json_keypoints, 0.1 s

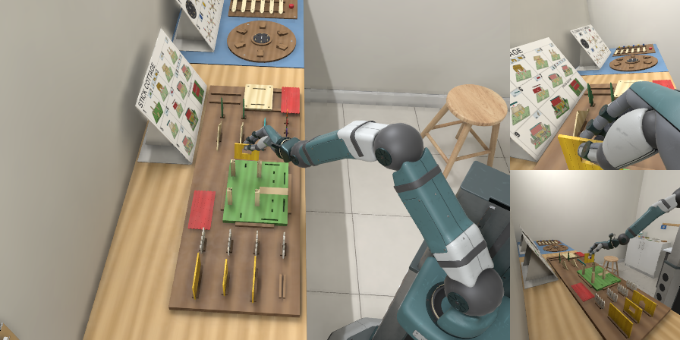R -112 -713 180, 35 -70 -62, -88 -48 4, 0, tips 16 39 124, 22 53 125, 4 54 125. Base. Camera 709 -117 1258, -53 -37 -76, -58 82 1
{"arm": {"points": [-153.8, -629.7, 254.5, -102.9, -708.7, 179.2, -120.5, -718.2, 180.0], "thumb": [15.7, 38.7, 123.8], "index": [21.6, 52.7, 125.2], "middle": [4.5, 53.5, 124.7]}, "base": [0.0, 0.0, 0.000]}

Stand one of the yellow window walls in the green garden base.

{"arm": {"points": [-152.5, -629.2, 251.4, -101.6, -708.2, 176.1, -119.3, -717.8, 176.9], "thumb": [17.2, 49.5, 119.9], "index": [20.7, 45.4, 122.3], "middle": [3.9, 50.0, 123.0]}}
